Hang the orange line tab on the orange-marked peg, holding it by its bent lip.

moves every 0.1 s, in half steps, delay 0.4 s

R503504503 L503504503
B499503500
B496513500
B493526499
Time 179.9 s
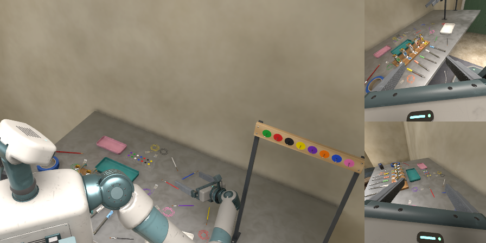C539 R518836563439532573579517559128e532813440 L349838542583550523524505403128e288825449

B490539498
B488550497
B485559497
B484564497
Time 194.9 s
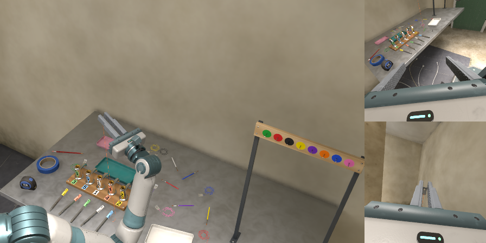C539 R433732540433478571573500569014e459824463 L297838505583550523524505403128e236825413

hold
hold
hold
hold
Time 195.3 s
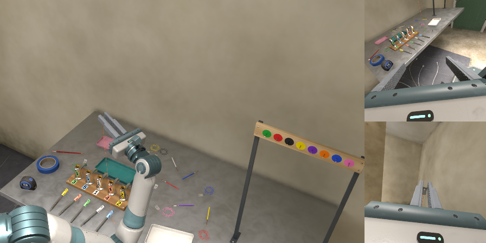C539 R433732540433478571573500569014e459824463 L297838505583550523524505403128e236825413

hold
hold
hold
hold
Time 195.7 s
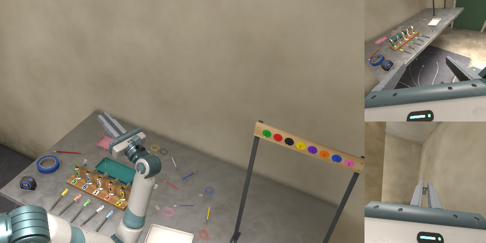C539 R433732540433478571573500569014e459824463 L297838505583550523524505403128e236825413

hold
hold
hold
hold
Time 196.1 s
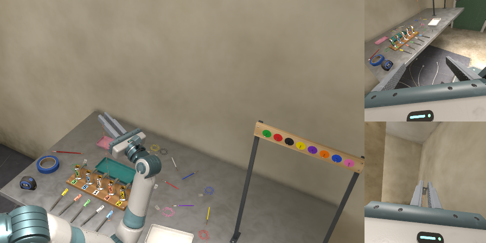C539 R433732540433478571573500569014e459824463 L297838505583550523524505403128e236825413

hold
hold
hold
hold
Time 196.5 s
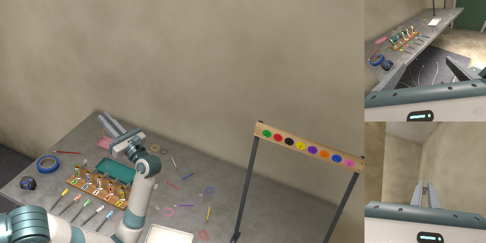C539 R433732540433478571573500569014e459824463 L297838505583550523524505403128e236825413

hold
hold
hold
hold
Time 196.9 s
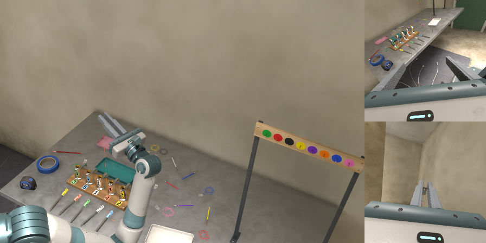C539 R433732540433478571573500569014e459824463 L297838505583550523524505403128e236825413

hold
hold
hold
hold
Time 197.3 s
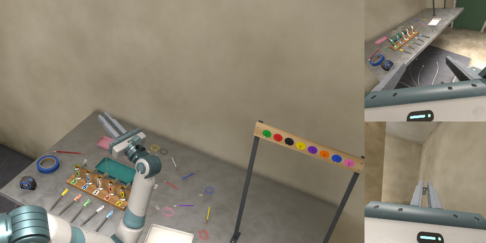C539 R433732540433478571573500569014e459824463 L297838505583550523524505403128e236825413

hold
hold
hold
R526494494500506500500e513494497
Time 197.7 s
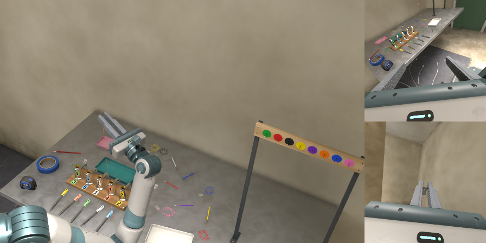C539 R433732540433478571573500569014e459824463 L297838505583550523524505403128e236825413

R550486482502512499500e525488490
R581478467502518499500e539484481
R601474456500522500500e548480470
R619474449500524500500e552478465
R629474443500528500500e553476461
